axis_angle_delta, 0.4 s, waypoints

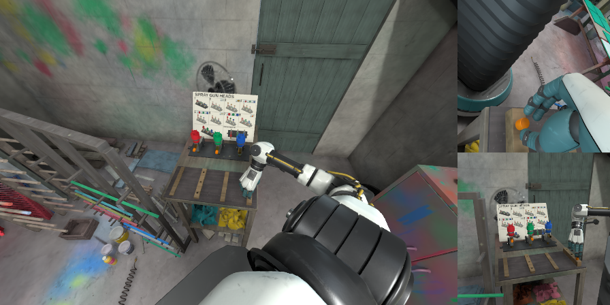R 283 -380 872, 0 -1 -100, -23 97 -1, 18, tips 15 31 125, 24 63 126, 6 63 125, -10 41 66, -21 39 60. Base. Head -40 45. Camera 54 -58 1538, 54 -45 -71, -64 -77 0

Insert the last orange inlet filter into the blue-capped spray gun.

position: -0.2 0.0 -1.9; thumb: 0.0 0.0 0.0; ring: 0.0 0.0 -0.1; little: 0.0 0.0 0.0
base: 0.0 0.0 0.0
